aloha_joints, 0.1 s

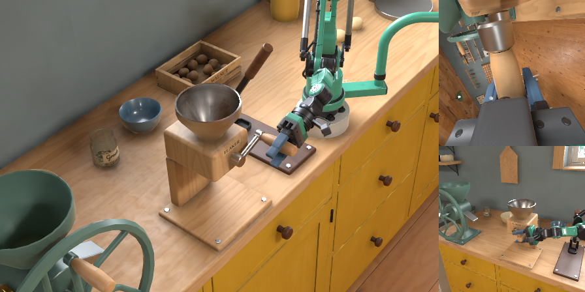R joints 14 1 129 -53 37 148, 366 -182 1092, 66 -66 -36, -26 26 -93, 29. Camera 1476 -340 2075, -76 3 -65, 8 100 -5
[0.249, 0.010, 2.255, -0.919, 0.645, 2.590, 0.38]

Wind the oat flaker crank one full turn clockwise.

[0.259, 0.198, 2.490, -0.898, 0.641, 2.571, 0.34]
